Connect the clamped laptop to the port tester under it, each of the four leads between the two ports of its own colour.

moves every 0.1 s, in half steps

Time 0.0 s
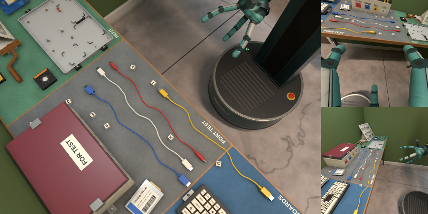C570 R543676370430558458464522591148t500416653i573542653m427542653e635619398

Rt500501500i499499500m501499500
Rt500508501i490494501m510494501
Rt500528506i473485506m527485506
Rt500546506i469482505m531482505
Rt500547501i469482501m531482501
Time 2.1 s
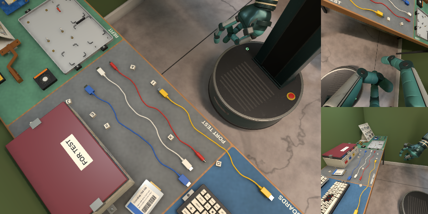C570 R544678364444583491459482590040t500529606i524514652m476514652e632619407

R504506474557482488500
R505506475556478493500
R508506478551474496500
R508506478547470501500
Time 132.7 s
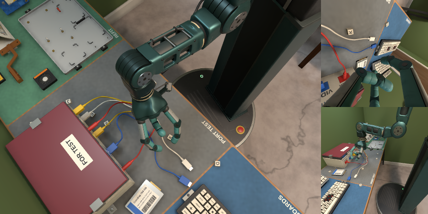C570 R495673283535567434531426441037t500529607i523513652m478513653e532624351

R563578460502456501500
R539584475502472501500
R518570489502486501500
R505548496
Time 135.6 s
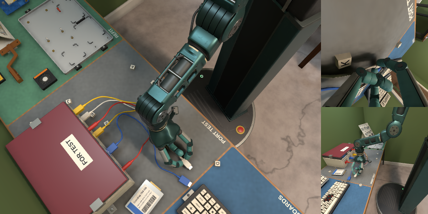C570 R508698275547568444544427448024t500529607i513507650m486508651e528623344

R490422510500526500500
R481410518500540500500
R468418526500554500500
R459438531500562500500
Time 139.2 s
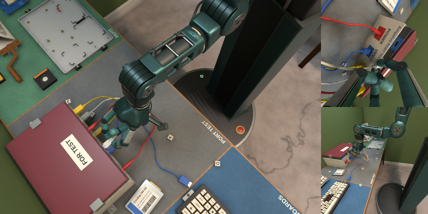C570 R459676286445569452448427455023t500529607i513507650m486508651e531624349

R490500487
hold
hold
R487500487
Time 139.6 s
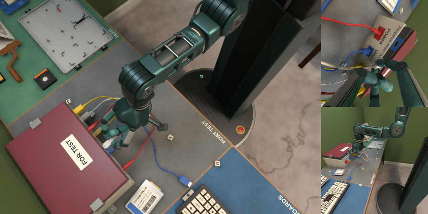C570 R459676285445569452448427455023t500529607i513508650m486508651e530624349

R485500486
R484500485
R487502487
hold
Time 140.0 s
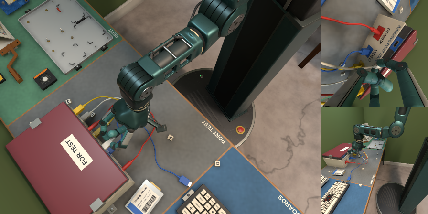C570 R458676285445569452448427455023t500529607i513508650m486508651e530623348

hold
hold
R495500494
R500498500
R503498502
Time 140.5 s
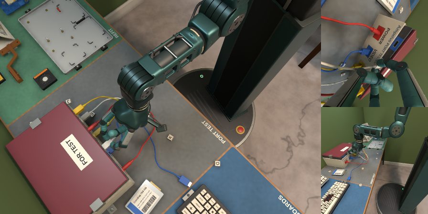C570 R458676285445568452448427455023t500529607i513508650m486508651e530623348

R505498504
hold
hold
R505500504i494496495m506496495
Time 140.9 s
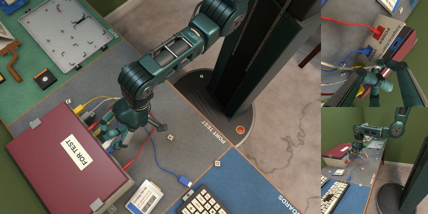C570 R459676285445568452449427455024t500529607i513508650m486508651e531624349

Ri512507497m486508498
Ri512507497m488507497
Ri512507496m488507496
Ri509505502m494504501
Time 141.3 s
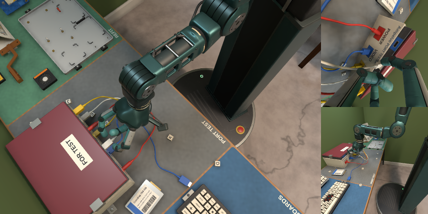C570 R459676285445568452449427455040t500529607i524514647m475514648e531624349

Ri502501505m500500504
Ri498499506
Rm504498503
hold
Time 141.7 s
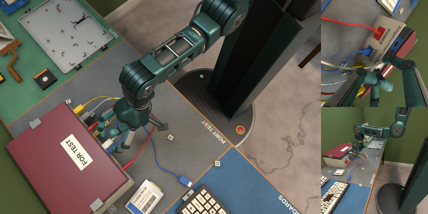C570 R459676285445568452449427455042t500529607i525515652m475515652e531624349

hold
hold
R511482506497496500500
R526468509496488502500
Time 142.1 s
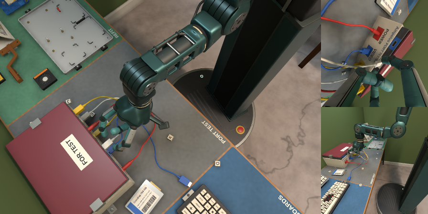C570 R461673286446568450450426455040t500529607i524514652m476514652e532624350

R542470507498470503500
R553482500498452503500
R557498491499440502500
R557512481500434500500
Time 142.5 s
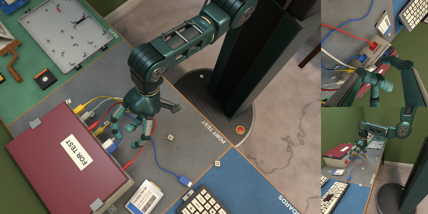C570 R473671285466566433470425441040t500529607i524514652m476514652e537624355

R554520476501432498500
R549524472501432498500
R547528468503430500500
R547528465503430500500
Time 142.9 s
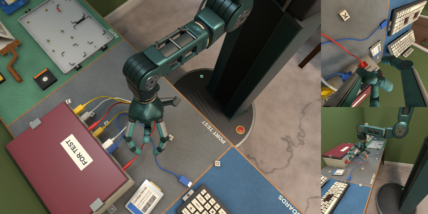C570 R484676278503567426503426433040t500529607i524514652m476514652e534624353

R545528464502432501500
R542528462502432501500
R542530459502432501500
R541532456503432500500
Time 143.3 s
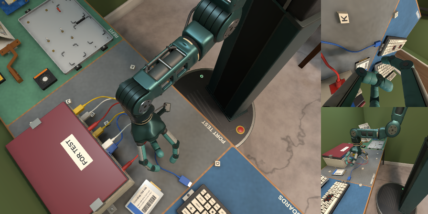C570 R495683270538568437535427442040t500529607i524514652m476514652e526622344

R538536456503436500500
R532536459502444501500
R523536473500460503500
R514530485500476503500
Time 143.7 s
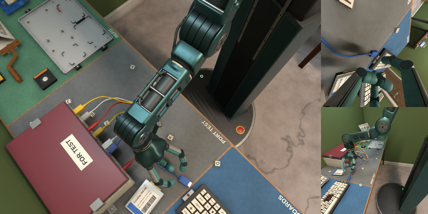C570 R501690263556569454553428456040t500529607i524514652m476514652e518618331

R506518495
R501506498500498500500
hold
hold
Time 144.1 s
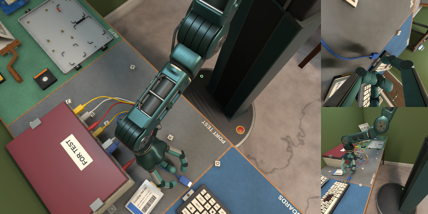C570 R502692263558569457556428459040t500529607i524514652m476514652e517617329

R511512496500498500500
R519526492
R516534492502498501500
R509534494
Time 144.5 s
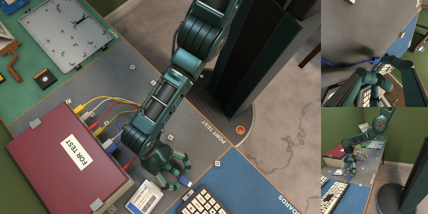C570 R505697262559570459556428459040t500529607i524514652m476514652e516616326

R506528499
R500518500
R499510502
hold
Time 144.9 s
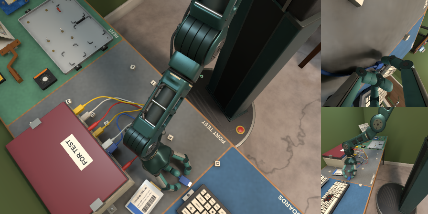C570 R505701262559570459556428459040t500529607i524514652m476514652e515614324

hold
hold
Ri491495500m508495500
Ri479488494m521488493
Ri478487491m522487491
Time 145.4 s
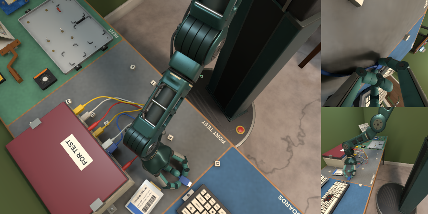C570 R505701261559570458556428459028t500529607i516509652m484510652e515614324

Ri477487487m523487487
Ri475486483m525486483
hold
hold
R500500500
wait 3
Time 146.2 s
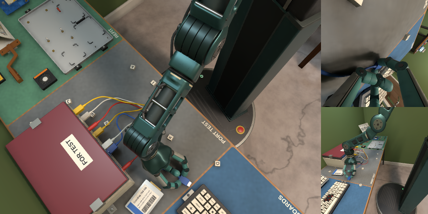C570 R505701261559570459556428459027t500529607i515509652m484509651e515614324

hold
R499472502500506500500
R498444503500516500500
R494424511499530502500
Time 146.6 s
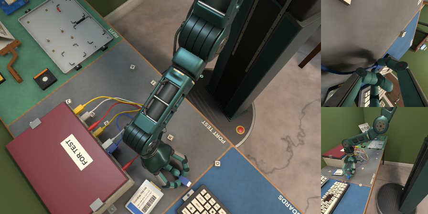C570 R505695262556570456554428456027t500529607i515509652m484509651e518617329

R490416520498544499500
R485422526498556499500
R480440530498566499500
R475460533498570499500
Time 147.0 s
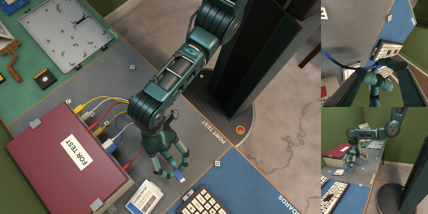C570 R502681265538570440538429441027t500529607i515509652m484509651e528623343

R472474534500572497500
R473484532501572498500
R473490532500572500500
R471492531500572500500
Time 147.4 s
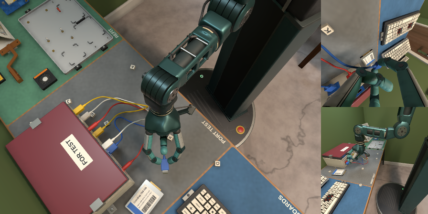C570 R494676273498570428498428430027t500529607i515509652m484509651e536624353

R471492528500572500500
R466494522500572500500
R459496517500572500500
R452498506500566500500
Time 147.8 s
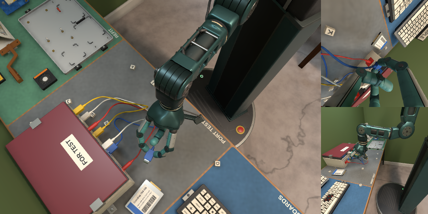C570 R487675278466570437467428438027t500529607i515509652m484509651e539624357

R446504492500556500500
R447508480500538500500
R455508476500520500500
R472506481500508500500
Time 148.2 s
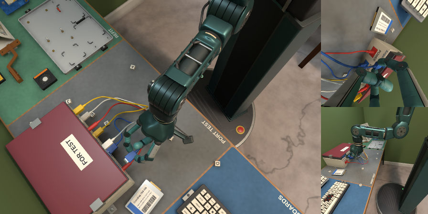C570 R475676276446570453447428454027t500529607i515509652m484509651e534624349

hold
hold
hold
R500500500
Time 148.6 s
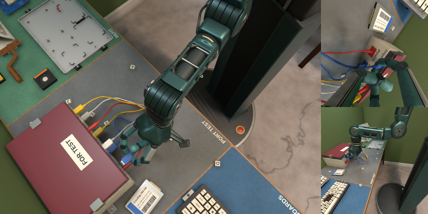C570 R473676275446570453447428455027t500529607i515509652m484509651e533624348

R495500494
R490500490
R490500490
R492500494
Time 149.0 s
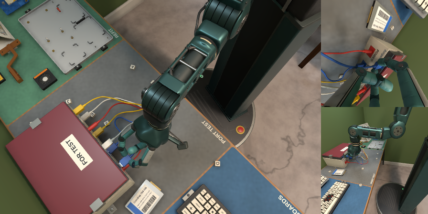C570 R472676273446570453447428454027t500529607i515509652m484509651e532623346

R494498495
R492498497
R490500500
R490500500
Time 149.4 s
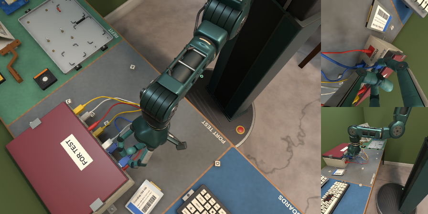C570 R471676273446570453447428454027t500529607i515509651m484509651e531623346

R491500496
R493500490
R490500487
R488502486499500502500
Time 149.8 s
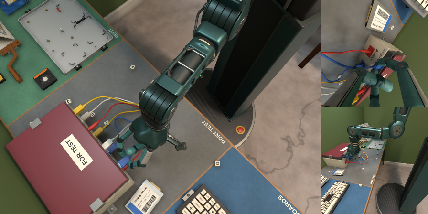C570 R471676273446570453447429454026t500529607i515509651m484509651e531623345

hold
hold
hold
R488500489
R487500487
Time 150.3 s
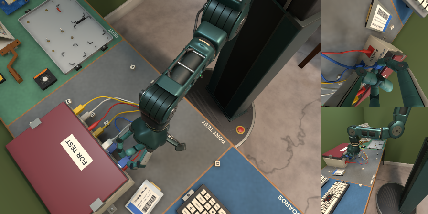C570 R471676272446570453447428454026t500529607i515509651m484509651e531623345

R485500486
hold
R487500485
hold
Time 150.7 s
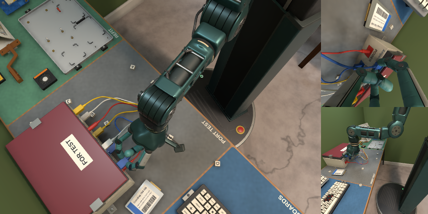C570 R470676272446570453447428454026t500529607i515509651m484509651e530623344

hold
R496500495
R500500500
R503500502
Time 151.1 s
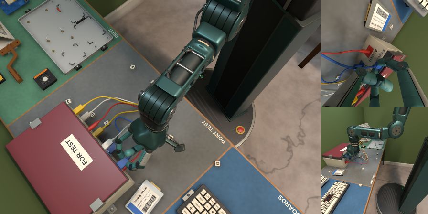C570 R470676272445569453447428455027t500529607i515509651m484509651e530623345

R505498504
hold
R505500504
hold
